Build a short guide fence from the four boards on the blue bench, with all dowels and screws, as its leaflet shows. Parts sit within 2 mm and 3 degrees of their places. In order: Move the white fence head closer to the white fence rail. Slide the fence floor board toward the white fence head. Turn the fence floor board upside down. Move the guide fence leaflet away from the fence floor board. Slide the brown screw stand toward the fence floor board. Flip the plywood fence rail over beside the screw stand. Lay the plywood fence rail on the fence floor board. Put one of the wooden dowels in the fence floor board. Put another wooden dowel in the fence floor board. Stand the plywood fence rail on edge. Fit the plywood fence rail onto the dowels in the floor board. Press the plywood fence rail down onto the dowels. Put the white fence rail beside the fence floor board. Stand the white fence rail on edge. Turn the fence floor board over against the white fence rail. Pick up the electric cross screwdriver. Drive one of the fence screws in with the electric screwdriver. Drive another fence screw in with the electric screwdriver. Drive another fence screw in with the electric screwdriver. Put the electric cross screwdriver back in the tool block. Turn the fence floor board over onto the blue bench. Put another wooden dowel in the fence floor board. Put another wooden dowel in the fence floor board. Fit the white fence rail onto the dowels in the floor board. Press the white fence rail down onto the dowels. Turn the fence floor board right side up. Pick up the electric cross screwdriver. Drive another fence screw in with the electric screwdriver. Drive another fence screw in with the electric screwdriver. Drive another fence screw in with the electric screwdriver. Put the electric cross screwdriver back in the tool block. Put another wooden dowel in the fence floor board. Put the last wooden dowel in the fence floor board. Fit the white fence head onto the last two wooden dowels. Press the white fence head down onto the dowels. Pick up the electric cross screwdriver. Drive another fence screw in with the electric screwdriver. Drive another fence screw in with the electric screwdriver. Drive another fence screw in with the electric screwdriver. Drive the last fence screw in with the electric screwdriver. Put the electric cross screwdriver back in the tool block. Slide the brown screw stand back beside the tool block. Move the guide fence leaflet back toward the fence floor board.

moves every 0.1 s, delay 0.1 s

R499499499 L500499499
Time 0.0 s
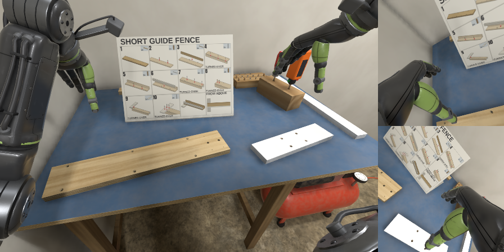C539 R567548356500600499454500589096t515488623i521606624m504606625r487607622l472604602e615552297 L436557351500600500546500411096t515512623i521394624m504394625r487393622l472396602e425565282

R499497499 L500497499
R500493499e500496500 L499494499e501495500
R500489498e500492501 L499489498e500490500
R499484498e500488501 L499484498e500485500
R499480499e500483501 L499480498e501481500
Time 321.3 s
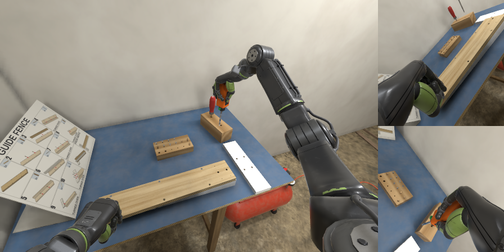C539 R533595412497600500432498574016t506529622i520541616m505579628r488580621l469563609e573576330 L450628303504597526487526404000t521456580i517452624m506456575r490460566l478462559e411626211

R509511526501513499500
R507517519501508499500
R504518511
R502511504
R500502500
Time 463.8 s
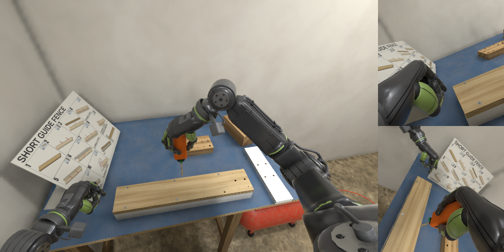C539 R493603348497600502400497502024t501525622i521551621m502575626r488578621l470565610e574595321 L427635327526583549516546413000t521456580i517452624m506456575r490460566l478462559e406623209

R514495550501502500500
R514495550501502500500
R514495551501502500500i499496498l506497499
R514496551501502500500
R514497550501502500500
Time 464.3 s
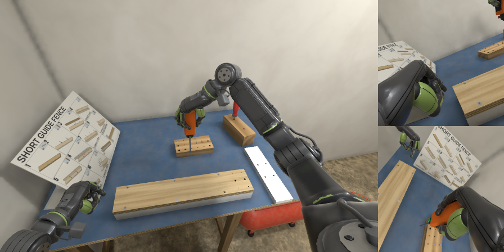C539 R500602373497600502400497505023t501525622i521550621m503575626r488578621l471565610e569588327 L427635327526583549516546413000t521456580i517452624m506456575r490460566l478462559e407623209

R513504547
R511512541502501500500t509548478i500497499
R507519527
R503520514
R501512504i499498500m502471489l506497499
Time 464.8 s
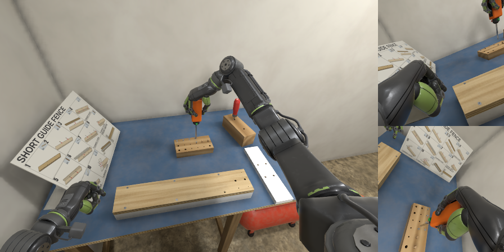C539 R507608399496600502400496508023t501525622i521550621m503575626r488578621l471565609e558579332 L427635327526583549516546413000t521456580i517452624m506456575r490460566l478462559e407623208

hold
hold
hold
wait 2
R499497498
R498497498
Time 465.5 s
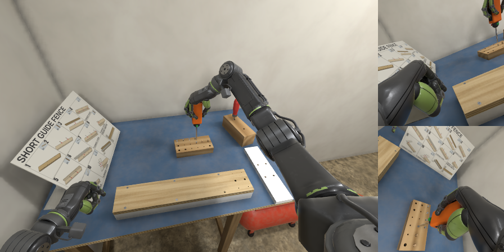C539 R507612401497600503400497508023t501525622i521551621m504575626r489578621l471566609e557579332 L427635327526583549516546413000t521456580i517452624m506456575r490460566l478462559e407623208

Ri500499499m501471488l507497499
R499497498
hold
R500497498i499500500
R501499498
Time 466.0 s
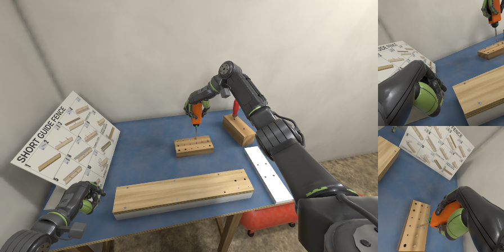C539 R507611401497600503400497508023t501525622i521551621m502575626r488578621l471566609e557579332 L427635327526583549516546413000t521456580i517452624m506456575r490460566l478462559e407623209

R502504497
R502506496
R501505497
R500504498
R499505498
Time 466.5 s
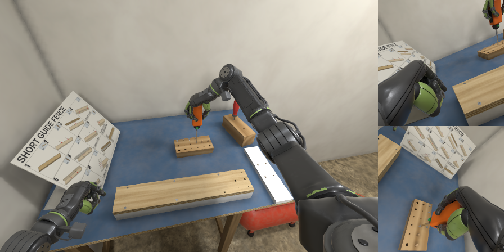C539 R508614400497600503400497508024t501525622i521551621m502575626r488578621l471565609e558581332 L427635327526583549516546413000t521456580i517452624m506456575r490460566l478462559e407623209

R499506498
hold
hold
hold
Ri500499500m503470487l508498499
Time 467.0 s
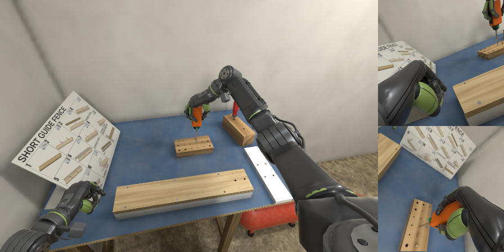C539 R507615401496600504400496508024t501525622i521551621m502575626r488578621l471565609e558581332 L427635328526583549516546413000t521456580i517452624m506456575r490460566l478462559e407623209

hold
hold
hold
hold
hold
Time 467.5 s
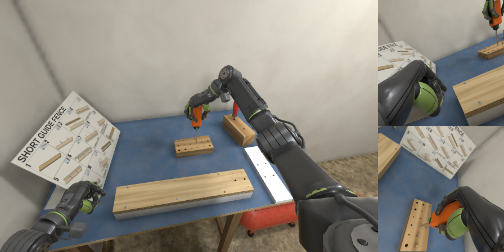C539 R507615401497600504400496508023t501525622i521551621m503575626r489578621l472566609e558581332 L427635327526583549516546413000t521456580i517452624m506456575r490460566l478462559e407623209

hold
R501500498
R501497498t508548477i499500500m502471488l509498499
R501493499
R501490499
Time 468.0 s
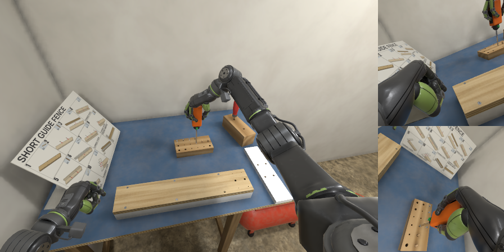C539 R507615401497600503400497508023t501525622i521551621m503575626r489578621l472566609e558581332 L427635327526583549516546413000t521456580i517452624m506456575r490460566l478462559e407623209

R500485498
R499483497
R499483497
R500483498500500500500
R500482499
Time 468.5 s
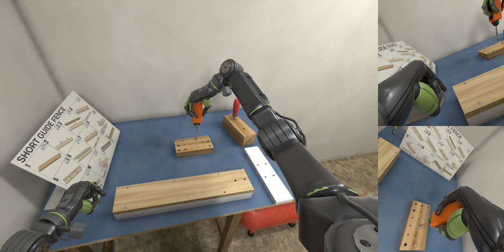C539 R508609400497600503400497508023t501525622i521551621m504575626r489578621l472566609e558579333 L427635327526583549516546413000t521456580i517452624m506456575r490460566l478462559e407623209

R499484498
R499489498
hold
R500498498
Rr500493499l510498499
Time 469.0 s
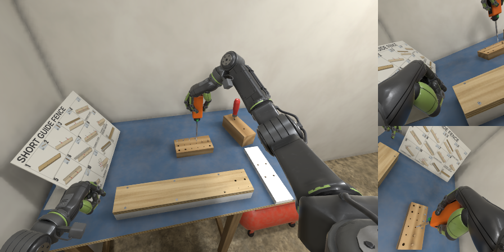C539 R508603401497600502400497508023t501525622i521551621m504575626r489578621l472566609e557576333 L427635327526583549516546413000t521456580i517452624m506456575r490460566l478462559e407623209

R500496497
R501485493
R504475487
R509474474500497500500
R514481461500492500500
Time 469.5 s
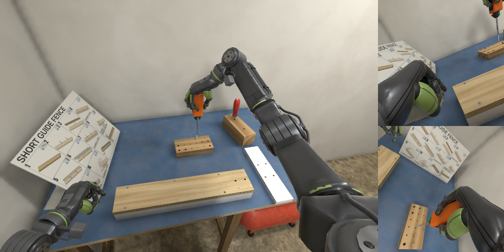C539 R508598398497600503400497508023t501525622i521551621m504575626r489579621l472567610e559576333 L427635327526583549516546413000t521456580i517452624m506456575r490460566l478462559e407623208

R517489453500489500500
R518495451500488500500
R518498450499488499500
R518499450499488499500e536505482
R517499450499488500500e540498480
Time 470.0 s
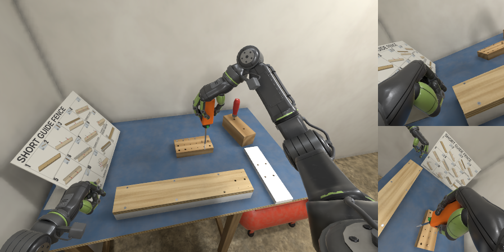C539 R517593375497600503401497489023t501525622i521551621m504575626r489579621l472567610e575584326 L427635327526583549516546413000t521456580i517452624m506456575r490460566l478462559e406623209

R518498450499488500500
R518498450499487500500
R517499450499487500500
R517500451499488500500
R517502453499489500500
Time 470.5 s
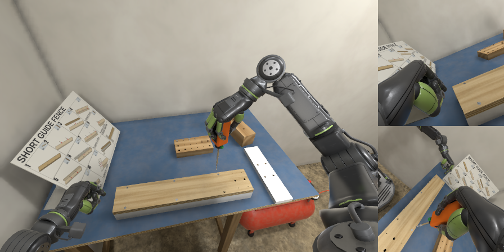C539 R527593349497600502406497467023t501525622i521551621m504575626r489579621l472567610e595583314 L427635327526583549516546413000t521456580i517452624m506456575r490460566l478462559e406623209

R513508464499493500500
R507513477499497500500
R503509490
R500502497
hold
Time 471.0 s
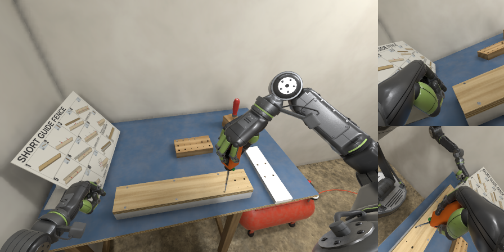C539 R533598334497600500410497457023t501525622i521551621m504575626r489579621l472567610e606581304 L427635328526583549516546413000t521456580i517452624m506456575r490460566l478462559e406623209

hold
R500501499
R501503499
R500502499
hold
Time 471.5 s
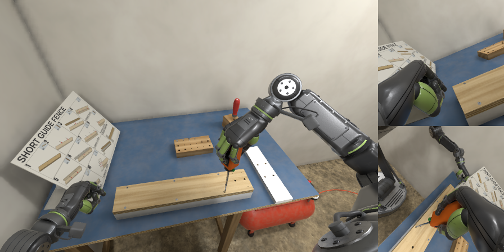C539 R533599334497600500410497457023t501525622i521551621m504575626r489579621l472567610e606582303 L427635327526583549516546413000t521456580i517452624m506456575r490460566l478462559e406623209

hold
hold
R500498498
R500500498
R500502498
R499503499
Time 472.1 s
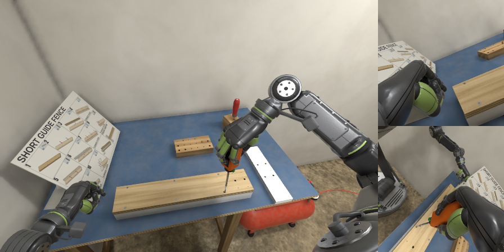C539 R533600334497600500410497457023t501525622i521551621m504575626r489579621l472567610e606582303 L427635327526583549516546413000t521456580i517452624m506456575r490460566l478462559e406623209

R499503499
R500503499
R500505498
R500498498
hold
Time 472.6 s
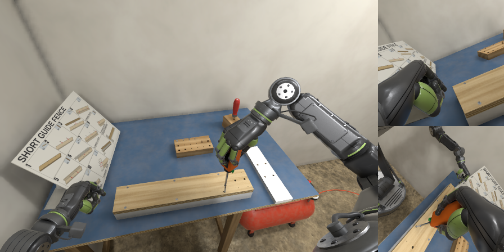C539 R533602335496600501410497457023t500525622i521550621m504575626r489579621l472567610e606583303 L427635328526583549516546413000t521456580i517452624m506456575r490460566l478462559e406623210

R500498499
hold
hold
hold
R500495498
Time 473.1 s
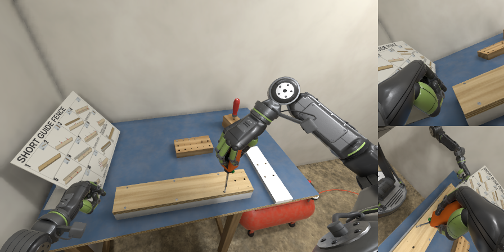C539 R533601334497600500410497457023t500525622i521551621m504575626r489579621l472567610e606583303 L427635327526583549516546413000t521456580i517452624m506456575r490460566l478462559e406623209

R500493498501499501500
R500493497502498501500
R499493497
hold
hold
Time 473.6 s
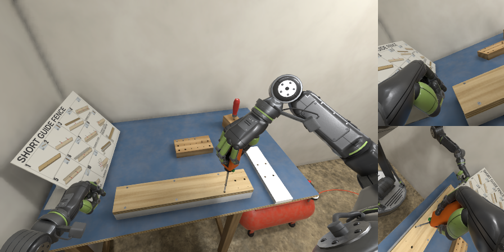C539 R533599334496600501410497456023t500525622i521551621m504575626r489579621l472567610e606582303 L427635327526583549516546413000t521456580i517452624m506456575r490460566l478462559e406623209

hold
R501499498
R502500498
R501500498
hold
